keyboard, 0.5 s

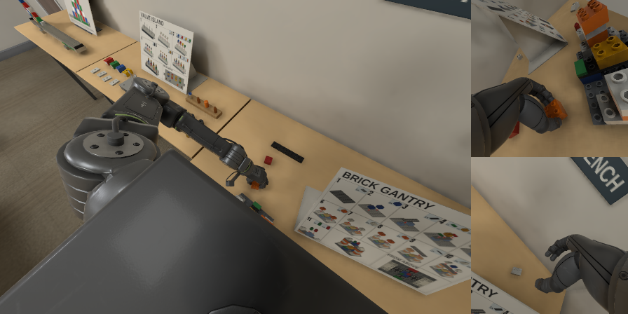R 524 295 111, 0 100 0, 46 0 89, 44, tips 13 11 104, 20 67 105, 6 67 105, -8 34 55, -18 33 50. L 83 622 211, 0 100 0, -98 0 22, 26, tips 13 -18 104, 20 -58 105, 6 -57 105, -8 -34 53, -18 -33 48. Base. Camera 1421, 0 88 48, 100 0 0

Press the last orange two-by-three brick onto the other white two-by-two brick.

L> r45 x15 middle 0 1 0 ring 0 0 -2 little 0 0 -2
